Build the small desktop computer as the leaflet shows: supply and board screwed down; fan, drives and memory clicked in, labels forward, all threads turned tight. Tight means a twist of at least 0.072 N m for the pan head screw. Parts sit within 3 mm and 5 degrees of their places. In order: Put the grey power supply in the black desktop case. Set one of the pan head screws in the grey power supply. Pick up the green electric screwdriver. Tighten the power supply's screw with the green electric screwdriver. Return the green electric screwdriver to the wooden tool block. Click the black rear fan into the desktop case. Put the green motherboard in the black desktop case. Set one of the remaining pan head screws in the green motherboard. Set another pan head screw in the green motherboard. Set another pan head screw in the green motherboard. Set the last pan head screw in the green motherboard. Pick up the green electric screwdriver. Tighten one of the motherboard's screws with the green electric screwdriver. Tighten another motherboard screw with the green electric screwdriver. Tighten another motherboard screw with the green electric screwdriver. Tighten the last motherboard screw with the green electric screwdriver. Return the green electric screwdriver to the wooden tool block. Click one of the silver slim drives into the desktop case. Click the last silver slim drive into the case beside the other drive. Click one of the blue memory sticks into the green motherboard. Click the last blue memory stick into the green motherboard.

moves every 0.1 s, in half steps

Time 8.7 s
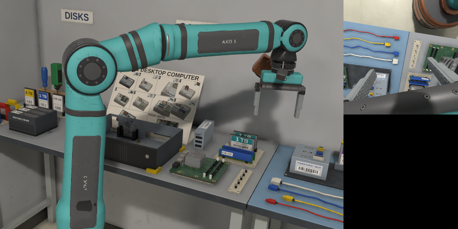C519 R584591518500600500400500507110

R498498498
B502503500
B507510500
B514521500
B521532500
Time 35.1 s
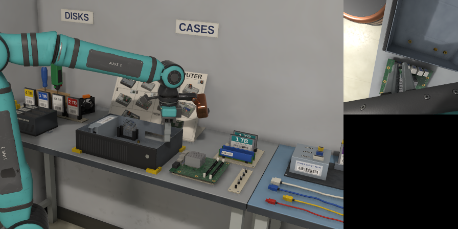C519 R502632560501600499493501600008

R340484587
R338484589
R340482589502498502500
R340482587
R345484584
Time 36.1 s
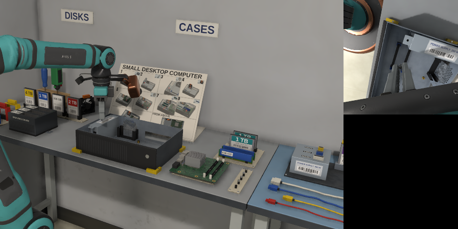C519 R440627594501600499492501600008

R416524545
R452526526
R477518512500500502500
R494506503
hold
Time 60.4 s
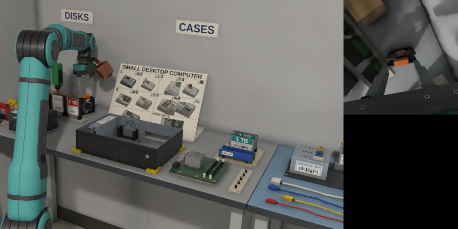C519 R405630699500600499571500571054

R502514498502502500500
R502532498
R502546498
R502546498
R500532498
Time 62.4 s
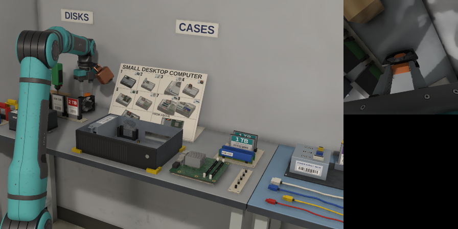C519 R405635699500600500572500570035

R500384494
R505358484502492500500
R513348469502478500500
R522358448500454500500
R530380428500430500500
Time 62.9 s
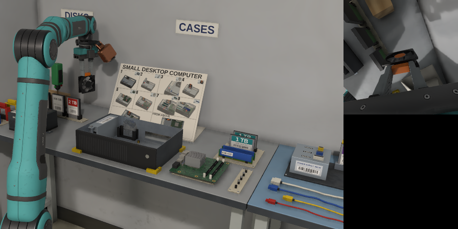C519 R408608694500600500560500580035

R537414411500414500500
R545440395500406500500
R552468378500406500500
R561488365500408500500
R570504355500410500500
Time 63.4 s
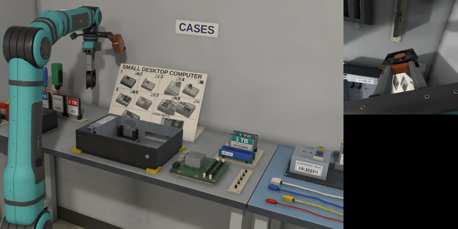C519 R418599672499600500500500600035

R578510352500410498500
R588514357500408498500
R598514364500406498500
R607516374500406500500
R612516385500406500500
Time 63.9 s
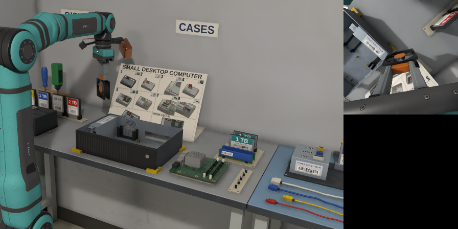C519 R437602644499600500439500579035

R621518396500414500500
R624520404500424498500
R617528415500444498500
R600536428500464498500
R568542451500482498500
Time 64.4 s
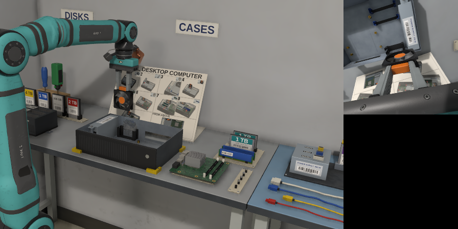C519 R460608626499600500411499545035

R538544473
R515532489
hold
R500502498500500500500
hold
hold
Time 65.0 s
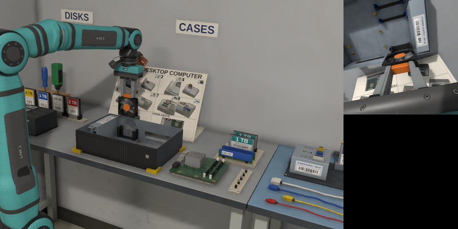C519 R464613624500600500410500543035

hold
R498516498
R498536498
R498558498500498500500
R498568498
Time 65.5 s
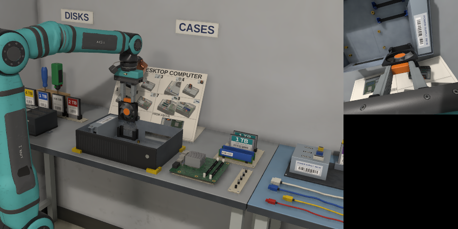C519 R464620624500600500410500543035

R498562498
R498552498
R500542498
R498538498
R498538498
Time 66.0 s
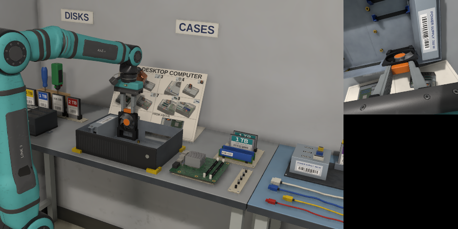C519 R464631624500600500410500543035

R498538498
R498538498
R500536500
R498536498
R498532500
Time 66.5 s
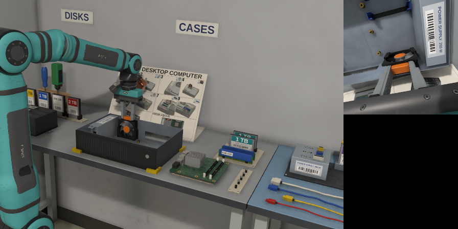C519 R464638624500600500410500543035

R498524498
hold
hold
hold
R500516498
R500508498
R500500498
R500494498
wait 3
R500494498500500500511
hold
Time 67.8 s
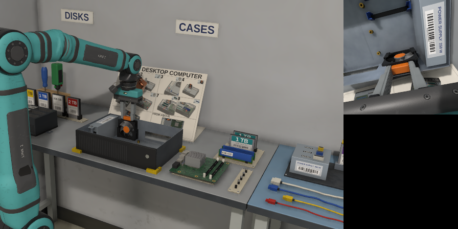C519 R464638624500600500410500543041

hold
hold
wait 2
R498476498
R500456496
R513444483
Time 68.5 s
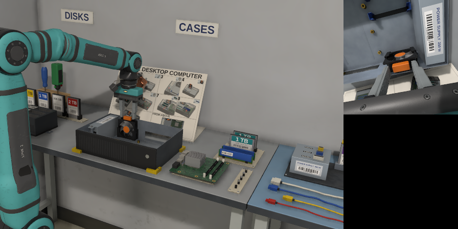C519 R464635624500600500410500543046

R533448465500500500519
R566464433
R592480407
R614498387
R622508378
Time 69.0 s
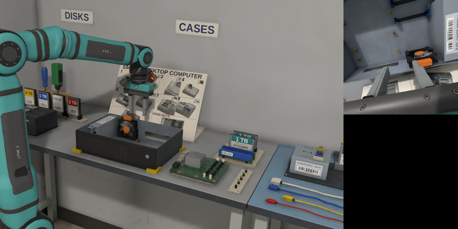C519 R477628611500600500410499543061

R627512372
R629514370
R629514370
R629514370
R629514370
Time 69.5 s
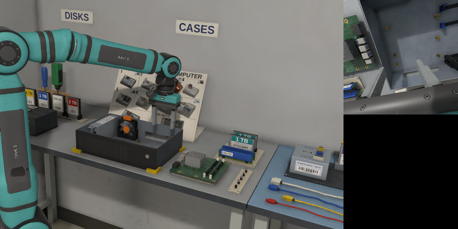C519 R504631586499600501410499543065

R629514372
R622520378
R610526389
R581536414
R555538444
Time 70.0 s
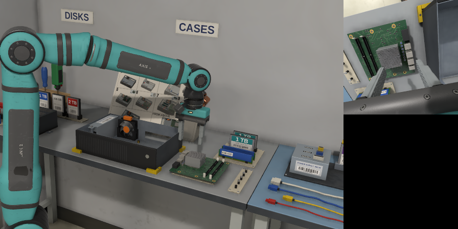C519 R528636563499600500410499543065

R527530470
R511516487
hold
hold
R498512500500502500500
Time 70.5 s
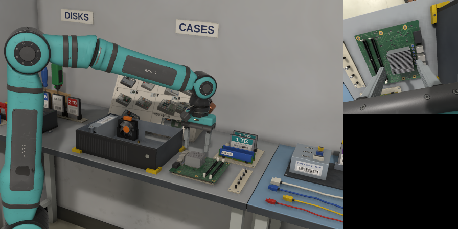C519 R531640559500600500410500543065

R498526498
R498540498
R498542498
R496542498500500498500
R498536500
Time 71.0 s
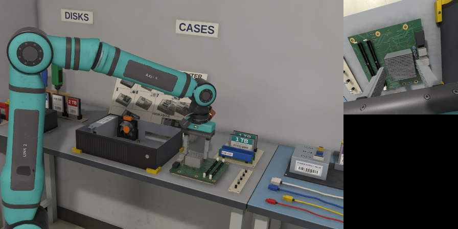C519 R531647559500600500410500544065

R498524498
hold
hold
R498498498500500500460
R498496500500500500460
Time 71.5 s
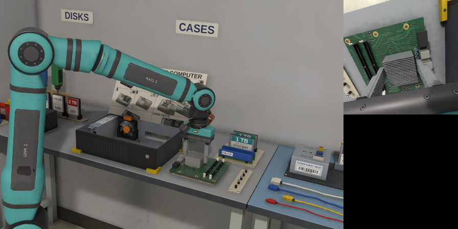C519 R531650559500600500410500544064

R498496500500500500460
R498496500500500500490
R498496498500500500490
R498496498500500500490
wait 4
R498478500
R498454500
R494416503500502500500
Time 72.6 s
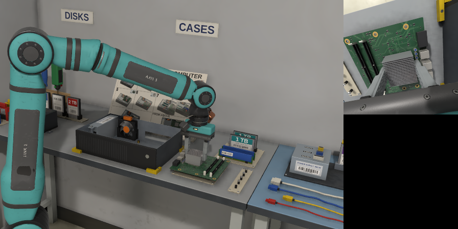C519 R531647559500600500410500544056

R487390507502508500500
R479380516502530500500
R470392524500552500500
R461416533500572500500
R457436539500580500500
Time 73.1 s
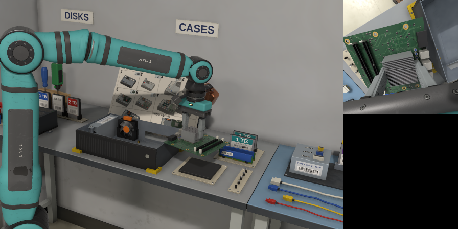C519 R526627564500600500427500568056

R448452546500584498500
R442460551500584498500
R433472559500584500500
R427478562500584500500
R422486568500584500500
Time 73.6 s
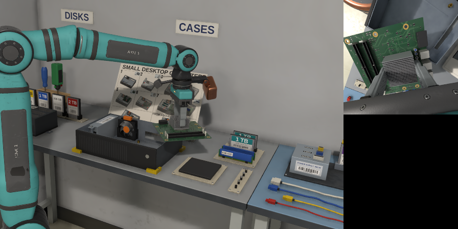C519 R514621575500600500478500598056

R418492573500584500500
R413498579500584500500
R409502583500580500500
R411512581500570500500
R416522573502556500500
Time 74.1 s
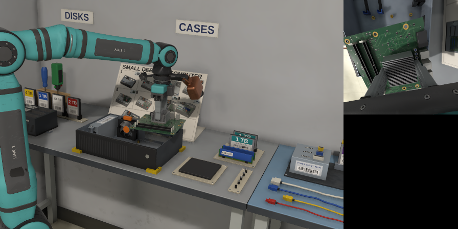C519 R496622592500600499533501594056

R439534553502534500500
R463538531
R485530511
hold
hold
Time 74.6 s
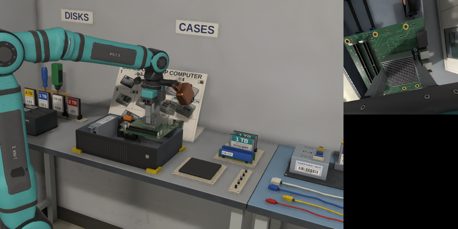C519 R490629597500600500543500590056

R498496498500500500500
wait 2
R498514500
R496534498500502500500
R496560498
R496572498
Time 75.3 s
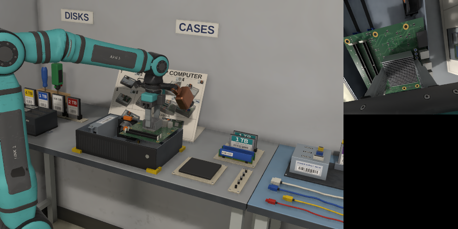C519 R490634597500600500544500590056

R498572500
R498564500
R500552500
R498542500
R500532500
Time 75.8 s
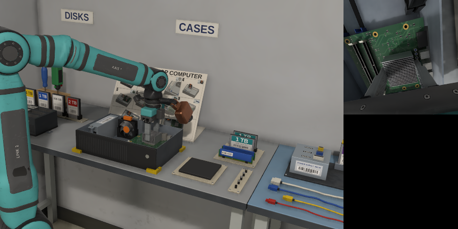C519 R490647597500600500544500590056

R498526500
R498516498
hold
R498500498
hold
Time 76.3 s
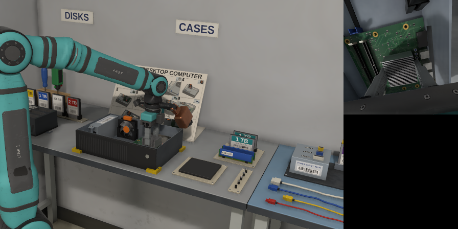C519 R490651598500600500544500590056

hold
R498500498500500500510
R498500498500500500507
hold
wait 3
R498476500
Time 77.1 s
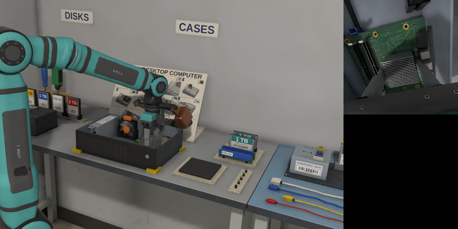C519 R490652598500600500544500590063

R498452500
R498414500
R500392498
R507392493
R516410481
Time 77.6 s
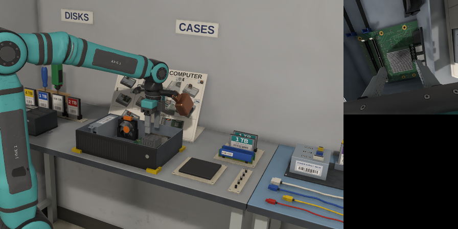C519 R491636598500600500544500590063

R541442459
R572470436500500500460
R602496412500500500460
R621514396500500500466
R630524386
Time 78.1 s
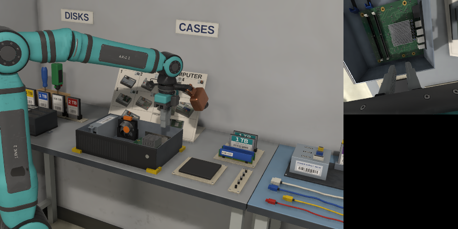C519 R505630585499600500544500590018

R634528383
R634530381
R636530381
R636530381
R636530381
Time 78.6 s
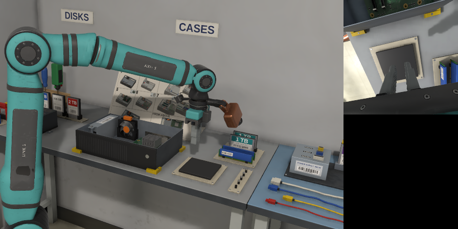C519 R533636562499600501544500590018

R634530381
R634530383
R625536390
R614542401498500498500
R584546425
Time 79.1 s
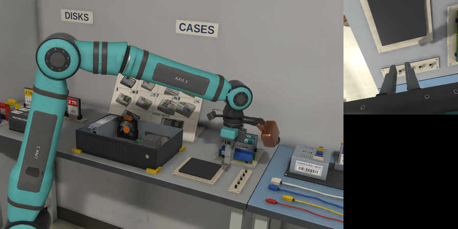C519 R560643540499600501544500590018

R556544450
R526532474
R511516489
hold
hold
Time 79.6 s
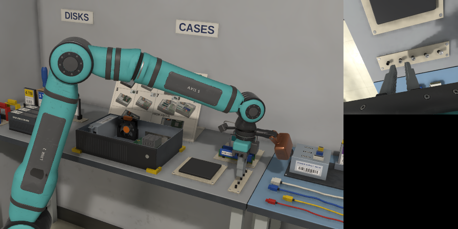C519 R567649533500600500544500590018

hold
R498512500
R496524500
R496534500
R496532498
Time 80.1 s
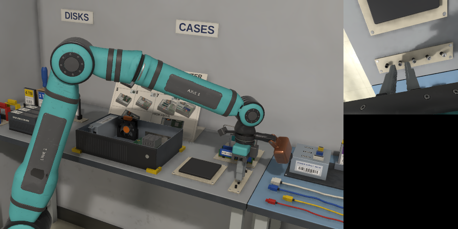C519 R567654533500600500544500590018

R496520498
hold
hold
R498498500500500498482
hold
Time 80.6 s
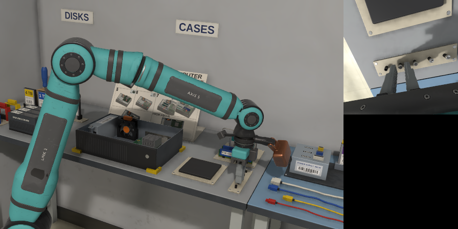C519 R567656533500600500544500590008

hold
R498498498
hold
hold
R498476498
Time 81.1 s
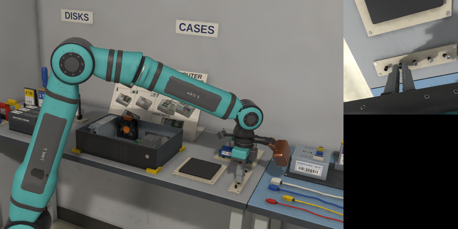C519 R567656533500600500544500590008

R496454500
R489430507
R478422520
R454426550
R427434580
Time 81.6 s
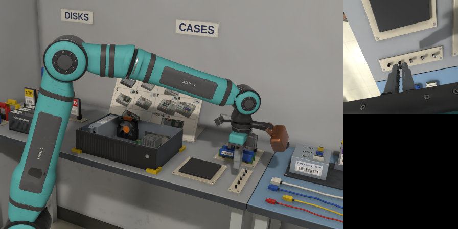C519 R563643538500600500544500590008

R403444606
R390452619
R383458627
R381460631502500502500
R381462631
